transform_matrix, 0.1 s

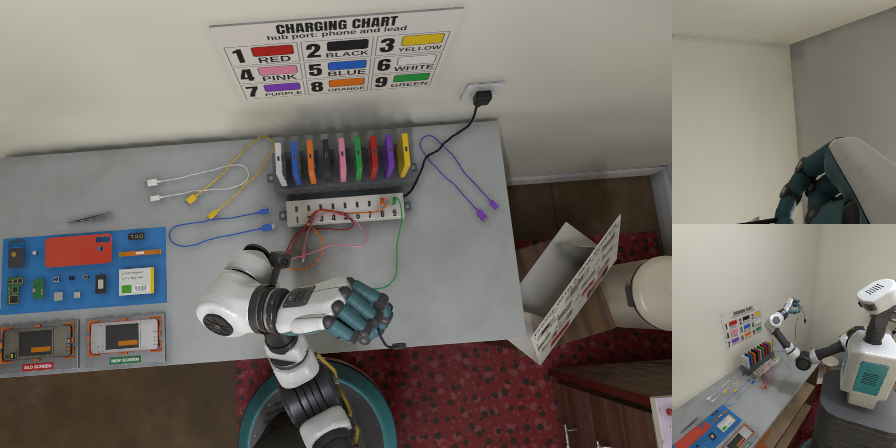R 354 -283 1426, -76 -63 -13, 33 -55 77, 0, tips 17 38 106, 20 48 107, 7 45 62, -10 43 56, -22 42 51. Base. Camera 399 -235 2091, 16 -5 -99, -34 -94 -1
matrix: 0.560 0.326 -0.762 0.354 -0.544 -0.549 -0.635 -0.283 -0.625 0.769 -0.130 1.426; gripper: 0.000; thumb: 0.017 0.038 0.106; index: 0.020 0.048 0.107; middle: 0.007 0.045 0.062; ring: -0.010 0.043 0.056; little: -0.022 0.042 0.051
base: 0.000 0.000 0.000

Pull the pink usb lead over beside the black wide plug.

matrix: 0.407 0.320 -0.855 0.362 -0.669 -0.534 -0.518 -0.238 -0.622 0.783 -0.003 1.396; thumb: 0.019 0.044 0.103; index: 0.021 0.041 0.103; middle: 0.007 0.045 0.063; ring: -0.011 0.043 0.055; little: -0.021 0.041 0.051
